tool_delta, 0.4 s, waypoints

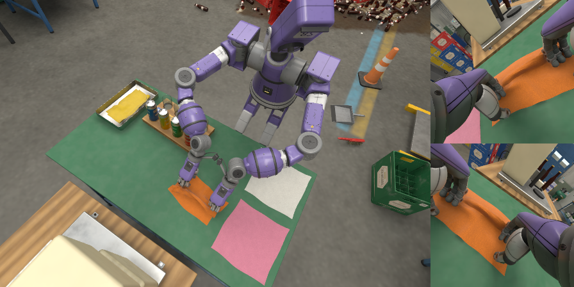R -49 1019 425, 3 100 4, -58 5 -81, 30, tips 15 24 124, 21 69 125, 4 69 125, -12 70 122. L 72 1017 328, 3 100 4, 58 -5 81, 29, tips 15 -25 125, 21 -69 125, 4 -69 125, -13 -70 122. Base. Camera 1035, 5 85 53, 100 -6 0

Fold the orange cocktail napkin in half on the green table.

R500499502500500500500t500499500i500500500m500500500r500500500 L500500502500500500499t501501500i500500500m500499500r500500500
